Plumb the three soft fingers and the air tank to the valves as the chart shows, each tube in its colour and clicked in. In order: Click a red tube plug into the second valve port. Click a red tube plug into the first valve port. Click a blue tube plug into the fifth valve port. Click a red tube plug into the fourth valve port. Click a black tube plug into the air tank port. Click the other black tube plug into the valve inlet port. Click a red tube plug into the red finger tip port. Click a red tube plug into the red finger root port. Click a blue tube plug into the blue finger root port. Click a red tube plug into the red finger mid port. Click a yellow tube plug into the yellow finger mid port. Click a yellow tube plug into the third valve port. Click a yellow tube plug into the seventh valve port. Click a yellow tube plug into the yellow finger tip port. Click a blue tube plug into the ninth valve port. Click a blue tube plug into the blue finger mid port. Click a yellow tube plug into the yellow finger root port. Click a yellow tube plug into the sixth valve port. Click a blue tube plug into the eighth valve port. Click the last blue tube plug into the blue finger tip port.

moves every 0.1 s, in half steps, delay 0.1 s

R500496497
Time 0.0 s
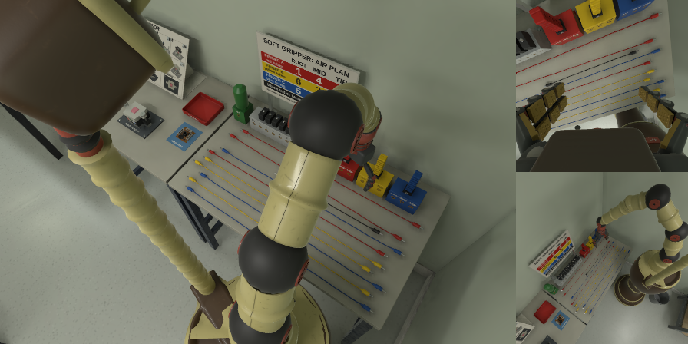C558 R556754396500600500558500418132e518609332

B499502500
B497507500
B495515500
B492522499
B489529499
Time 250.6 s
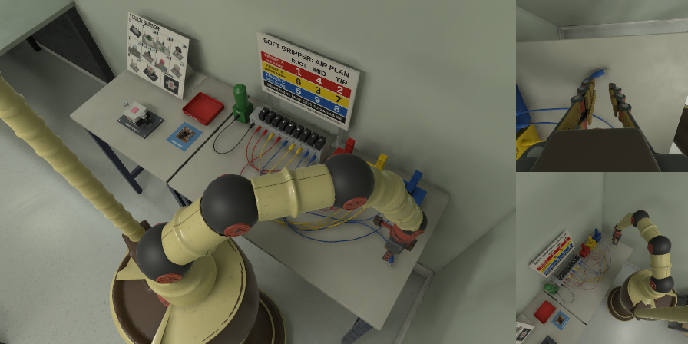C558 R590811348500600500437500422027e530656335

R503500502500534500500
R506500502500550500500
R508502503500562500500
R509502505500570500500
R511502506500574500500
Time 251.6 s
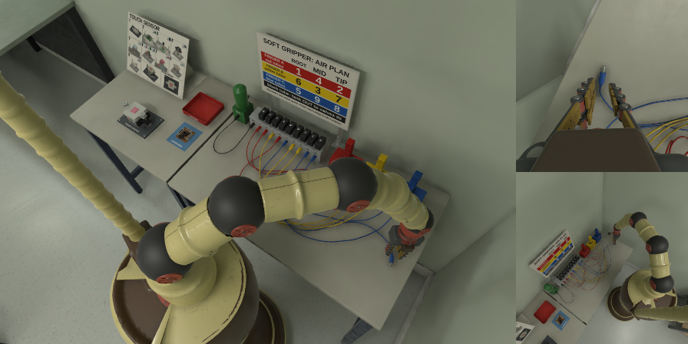C558 R596814350500600500401500510027e532661336

R502522501500526500500
R502536501500514500500
R497538500
R499522502500500497473
R497506500
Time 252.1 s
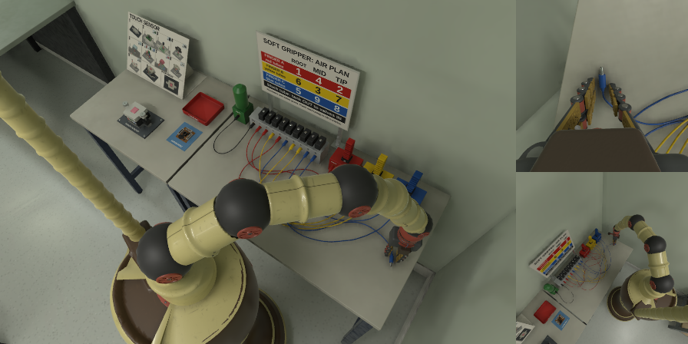C558 R597822350499600500404499527027e534668336

hold
R496498499500500500500
hold
hold
hold
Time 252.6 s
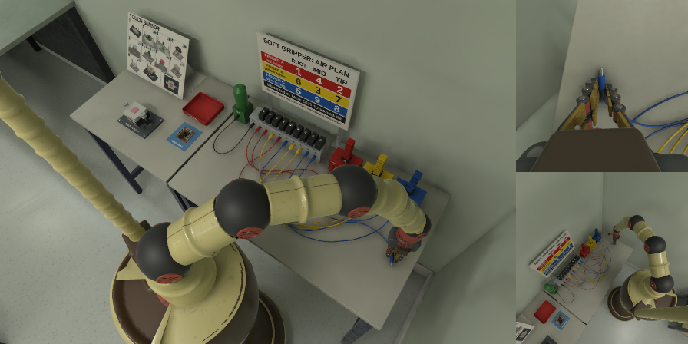C558 R596822350500600500404500527013e534669337

hold
hold
hold
R497482500
R497466500500498500500
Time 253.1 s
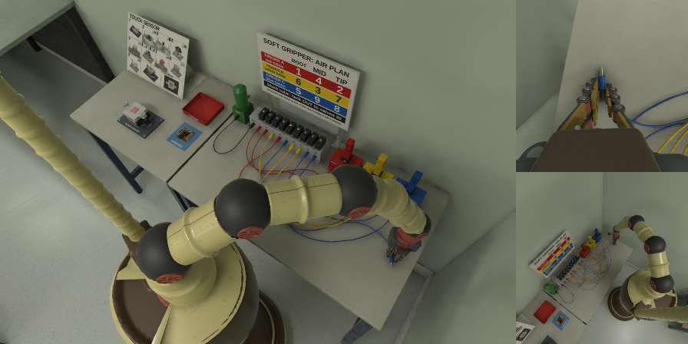C558 R596822350500600500404500527012e534669337

R500446503500488500500
R498440506500474500500
R500452510500450500500
R500472513500428500500
R503486515499416502500
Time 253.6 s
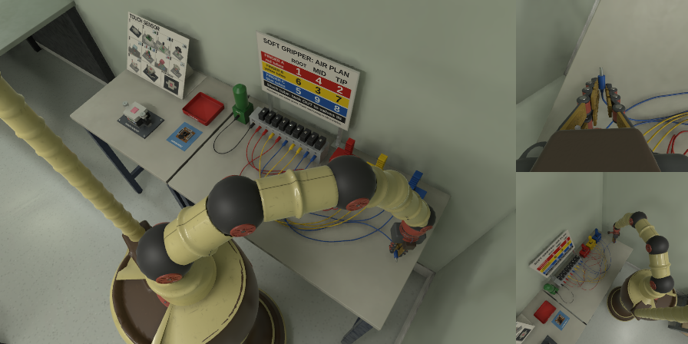C558 R597811352500600500400500501012e532660337

R505488517500412500500
R503486515500410500500
R502484514500410500500
R503482515500410500500
R502484517500410500500
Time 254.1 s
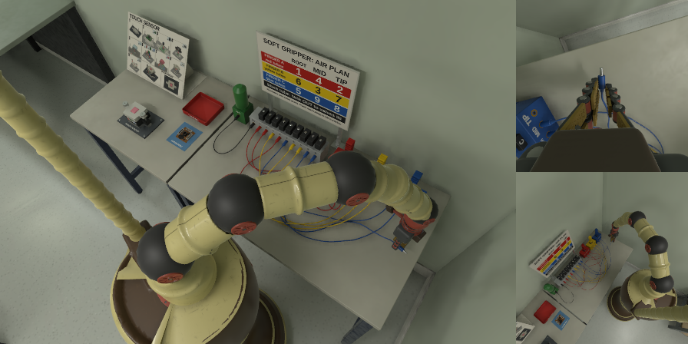C558 R599809356500600500429500430012e532659339

R504486518500410500500
R505488522500410500500
R509488530500412500500
R510488536500412500500
R512488540500412500500
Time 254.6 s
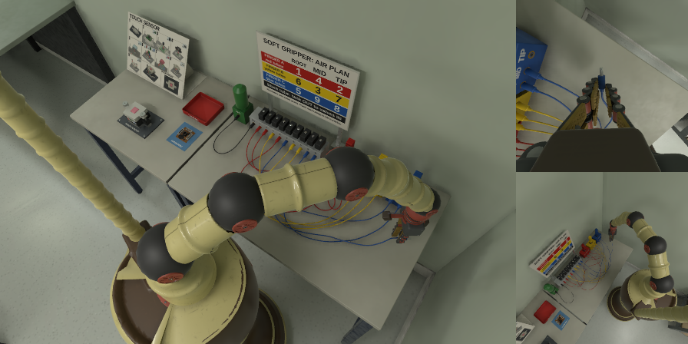C558 R601806362500600500501500400012e531659341

R512490540500412500500
R512492540500416500500
R513492538501424498500
R515502540501436498500
R519510543501450498500
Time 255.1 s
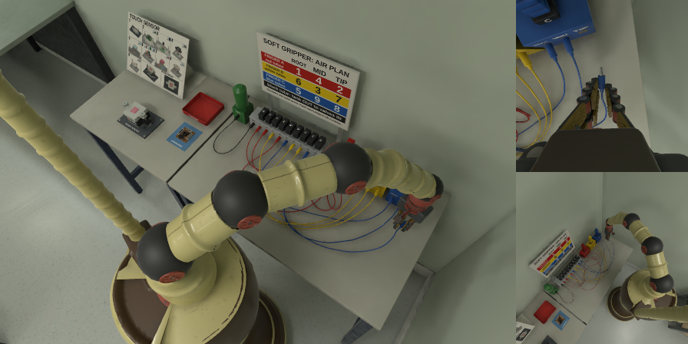C558 R605805372500600500567500426012e532662347

R524522544500470500500
R526528541500486500500
R521524532501496498500
R511514519
R502502507
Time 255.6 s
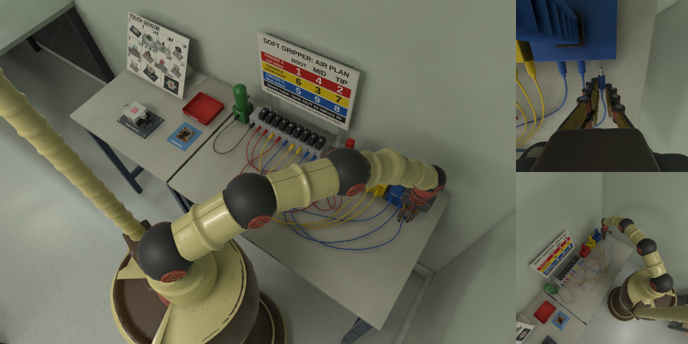C558 R611812382499600500580501441012e534675352

hold
hold
hold
R503498505
R505498509498498499500
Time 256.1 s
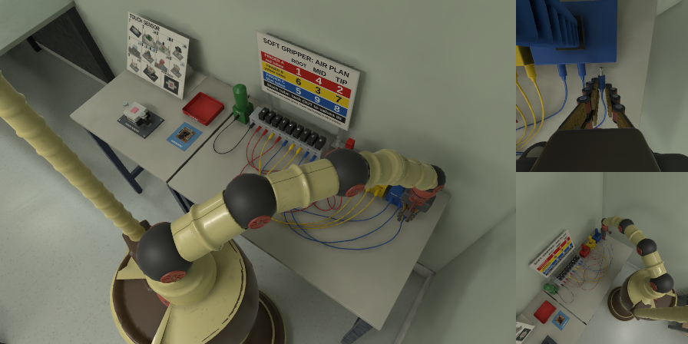C558 R612812382500600500580500440012e534676352

R506498512
R504498511
R506496512
R507492513
R509494515
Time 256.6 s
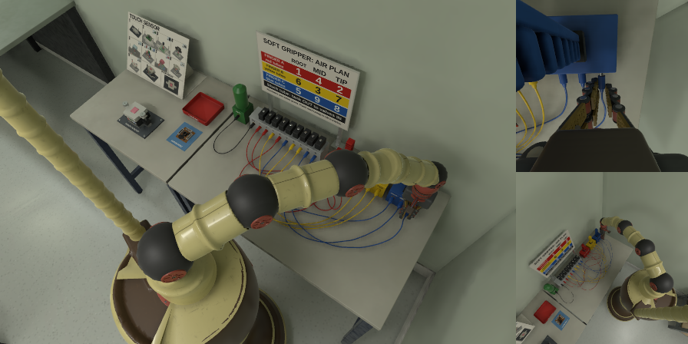C558 R614812385500600499581500441012e534680354

R512494517
R512494517
R512492520
R512492517
R507492511
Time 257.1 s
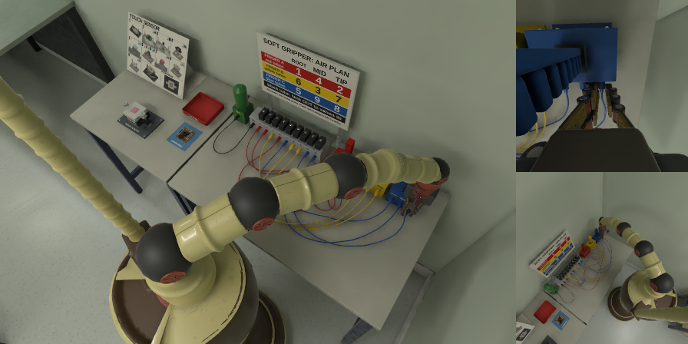C558 R616812387499600499581500441012e535684355

R503494505
R500494500
R498494499
hold
hold
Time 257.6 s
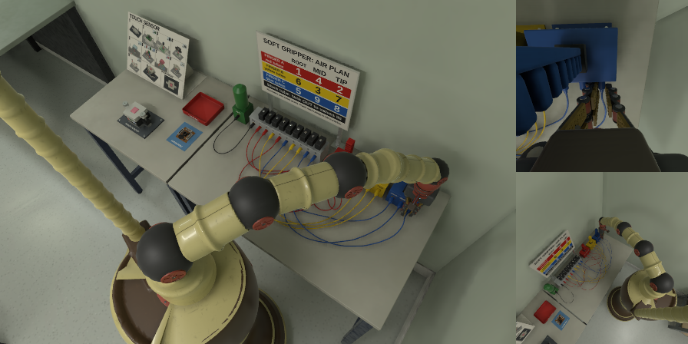C558 R616812387500600499581500441012e535684355

R496494499500500500500
hold
hold
hold
R496494499501500498515
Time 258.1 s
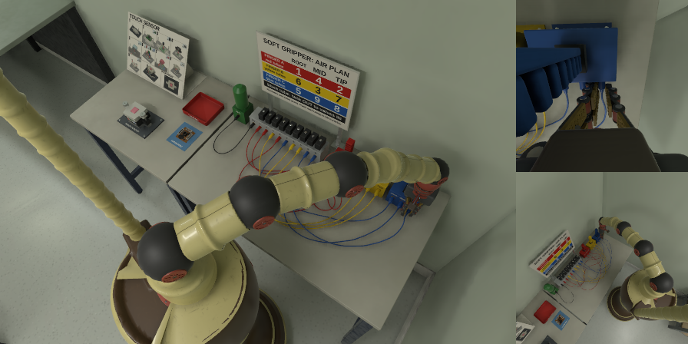C558 R616812387499600499581500441012e534683355

hold
hold
hold
hold
hold
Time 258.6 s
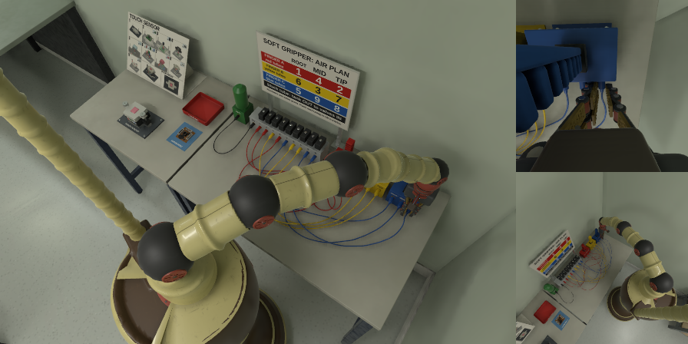C558 R616812387500600499581500441017e534682355

R497498498
hold
R497496498
R496482499
R494468498
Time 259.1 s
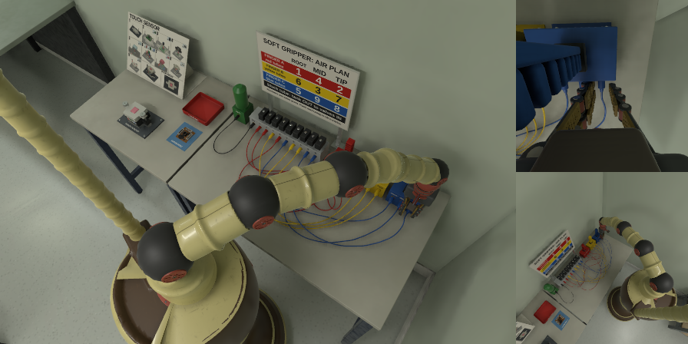C558 R616812387500600499581500441027e534682355

R478448495
R451440492500502500500
R425438492
R407448492500502500540
R399454492500500500540
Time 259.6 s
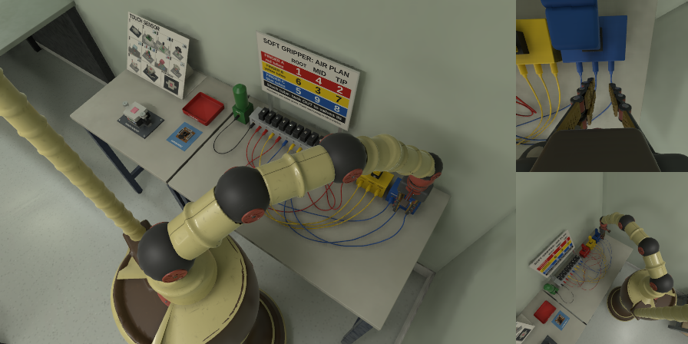C558 R605800386501600500580499440027e530664354

R401458493502500501540
R401458493500502503540
R401458493500502503540
R401458493499502502540
R402458492499500502540
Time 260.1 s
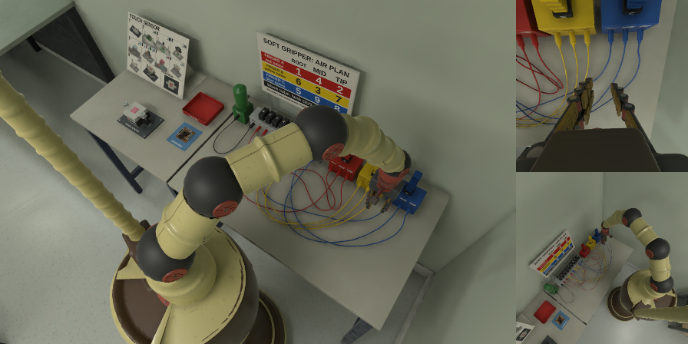C558 R580789385502600501580499439039e518641354

R412462492500500503540
R427468493500500503540
R448478495500502503540
R470484496499502502540
R484490498499500502540
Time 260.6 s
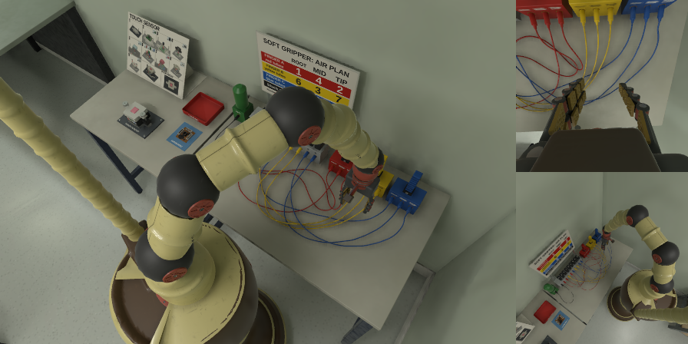C558 R562782383502600501579499439067e507627353

R494496498500500503540
R497498498502500501540
R500496497500500500540
R497496498500500500540
R498496499500500500533
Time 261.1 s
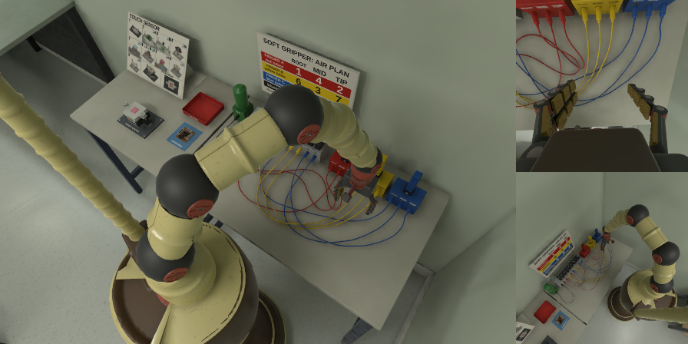C558 R561781383501600500579500439104e506626353

hold
hold
hold
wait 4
R498496496
hold
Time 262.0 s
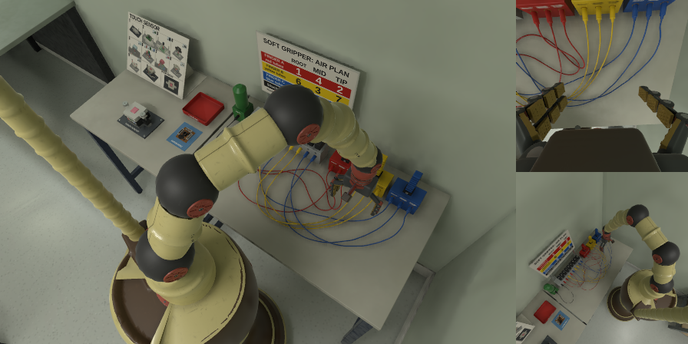C558 R561781384501600500579500439132e506626353

hold
hold
hold
hold
hold
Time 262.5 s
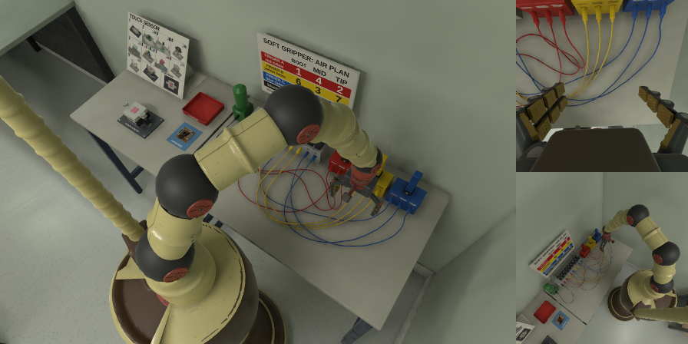C558 R561781383501600500579500439132e506626353

hold
hold
hold
hold
hold
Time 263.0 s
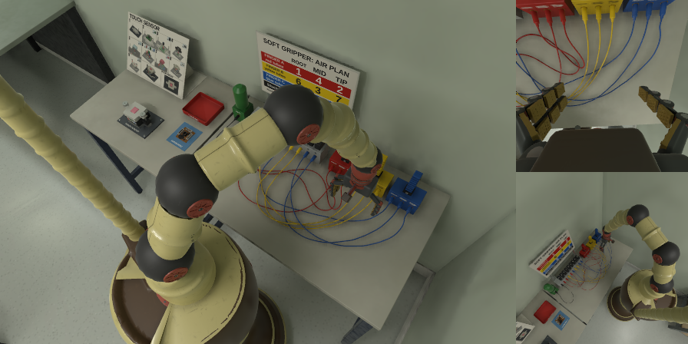C558 R561781383501600500579500439132e506626353

done
